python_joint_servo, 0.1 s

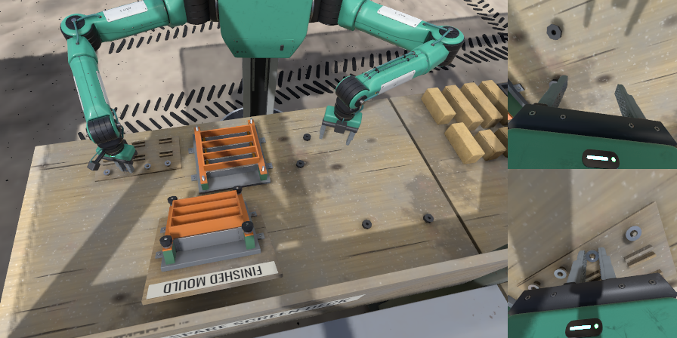R joints 90 66 -102 89 -90 77 -145, 595 -484 28, 0 0 -100, -21 -98 0, 21. L joints 94 52 -94 114 91 -88 45, 528 238 115, 0 0 -100, 29 96 0, 81. Torso joints 602. Base. Camera 1188 -58 953, -54 2 -84, 1 100 1
right.servo_j([1.572, 1.153, -1.788, 1.559, -1.570, 1.347, -2.527])
right.gripper.move(0.021)
left.servo_j([1.640, 0.913, -1.646, 1.992, 1.595, -1.529, 0.780])
left.gripper.move(0.081)
torso.move(0.602)
base.move(0.000, 0.000, 0.000)

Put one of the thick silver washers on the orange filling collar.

right.servo_j([1.574, 1.154, -1.787, 1.560, -1.569, 1.350, -2.526])
right.gripper.move(0.000)
